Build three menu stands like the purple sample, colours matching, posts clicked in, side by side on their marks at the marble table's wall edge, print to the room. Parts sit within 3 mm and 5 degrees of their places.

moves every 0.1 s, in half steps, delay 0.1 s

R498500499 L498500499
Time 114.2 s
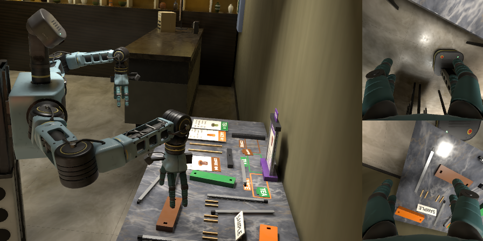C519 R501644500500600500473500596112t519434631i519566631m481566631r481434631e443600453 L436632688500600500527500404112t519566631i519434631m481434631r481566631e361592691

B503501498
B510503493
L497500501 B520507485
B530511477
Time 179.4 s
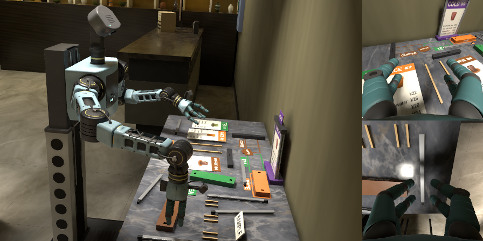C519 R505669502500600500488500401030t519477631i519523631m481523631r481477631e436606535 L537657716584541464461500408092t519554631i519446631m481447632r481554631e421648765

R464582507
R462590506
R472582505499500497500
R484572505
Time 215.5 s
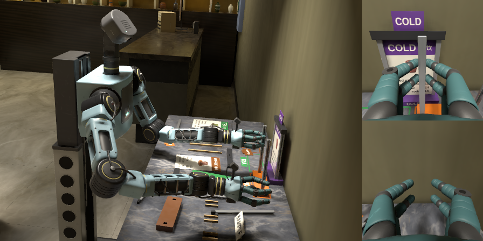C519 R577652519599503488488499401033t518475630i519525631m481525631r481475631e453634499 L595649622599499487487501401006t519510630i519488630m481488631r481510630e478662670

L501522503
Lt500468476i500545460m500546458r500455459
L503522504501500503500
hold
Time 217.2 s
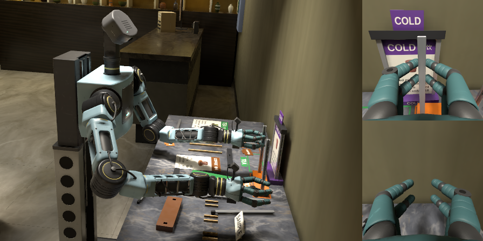C519 R578652519599503488488499401033t518475630i519525631m481525631r481475631e453634499 L595649622599500487487501401006t519510629i519488630m481488631r481510630e477662671

L496494503
hold
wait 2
L498500503
L497502505
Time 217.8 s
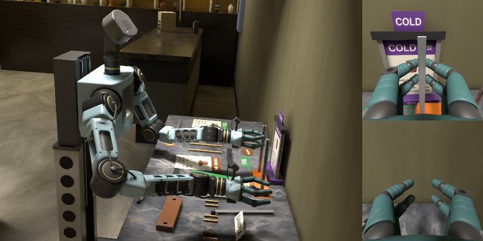C519 R577652519599503488488499401033t518475630i519525631m481525631r481475631e453634499 L595648622599500487487501401006t519510629i519488630m481488631r481510630e477662671

L497504505
Lt500475484i500538472m500539471r500463472
Lt500491496i500515493m500515493r500485493
Lt500501500i500499500m500499500r500501500
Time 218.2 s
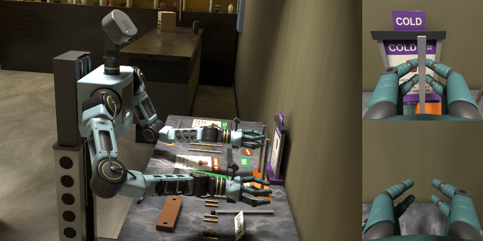C519 R577652519599503488488499401033t518475630i519525631m481525631r481475631e453634499 L595649622599499487487501401007t519510630i519487630m481488631r481511630e477662671

Lt500503500i500497500m500497500r500503500
Lt500504500i500495500m500495500r500505500
Lt500512501i500488500m500488500r500513500
Lt500514501r500513500
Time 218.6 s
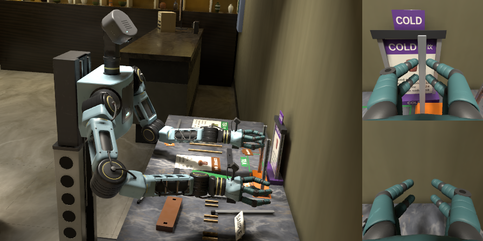C519 R577652519599503488488499401033t518475630i519525631m481525631r481475631e453634499 L595649622599500487487501401019t519516630i519482631m481482631r481517631e477662671

Lt500509501i500493500m500493500r500509500
Li500498500r500503500
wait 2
L489498503
L479498504
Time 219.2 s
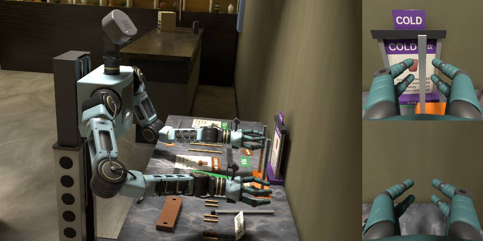C519 R577652519599503488488499401033t518475630i519525631m481525631r481475631e453634499 L595649622599500487487501401034t519525631i519475631m481475631r481525631e477662671

L469498506
L459498507
L455500507e470512517
L454500508
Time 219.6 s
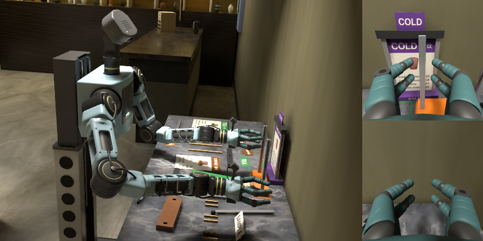C519 R577652519599503488488499401033t518475630i519525631m481525631r481475631e453634499 L590649623599500487487501401034t519525631i519475631m481475631r481525631e473664673

L464500507
L476500505
L486498504
hold
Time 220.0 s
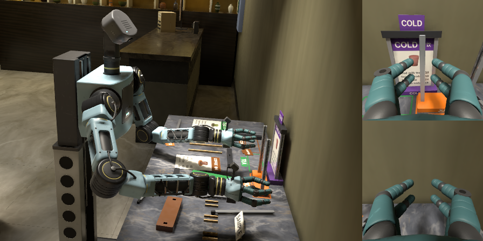C519 R577652519599503488488499401033t518475630i519525631m481525631r481475631e453634499 L585649624599500487487501401034t519525631i519475631m481475631r481525631e469665674

hold
hold
hold
L500498528
L503498559
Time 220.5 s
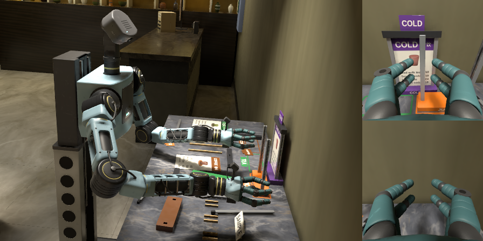C519 R577652519599503488488499401033t518475630i519525631m481525631r481475631e453634499 L585649624599500487487501401034t519525631i519475631m481475631r481525631e469665675

L509500599e496494576
L511500623e495488594
L510498620e494484593
L508496601
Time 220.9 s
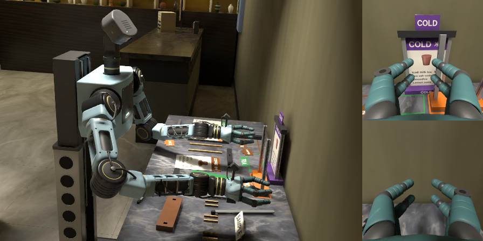C519 R577652519599503488488499401033t518475630i519525631m481525631r481475631e453634499 L587649641599500486486501401034t519525631i519475631m481475631r481525631e468664688

L504496566
hold
hold
hold
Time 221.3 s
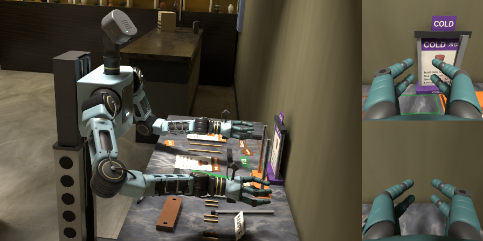C519 R577652519599503488488499401033t518475630i519525631m481525631r481475631e453634499 L587649649599500486486501401034t519525631i519475631m481475631r481525631e467663694

hold
hold
hold
L499500502
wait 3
B503503500
B511512500
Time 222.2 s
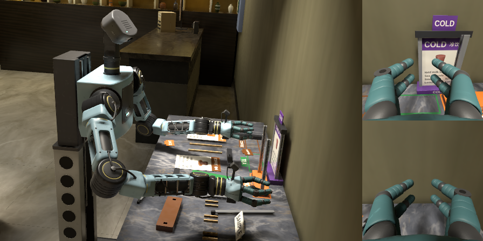C519 R577652519599503488488499401033t518475630i519525631m481525631r481475631e453634499 L588649649599499487487501401034t519525631i519475631m481475631r481525631e468663694

B522524500
L505506507500500500500 B532534500
B536539500
B535538500
